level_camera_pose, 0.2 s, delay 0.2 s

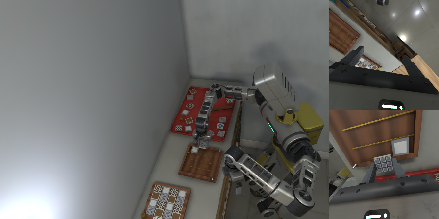R 14 1402 1038, 1 100 0, -94 1 33, 44. L 126 1169 644, 0 100 0, 19 0 -98, 110. Base. Camera 1466, -12 71 70, 99 16 0
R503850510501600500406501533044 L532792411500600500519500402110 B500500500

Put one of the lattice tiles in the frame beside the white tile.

R503851503500600500406500535037
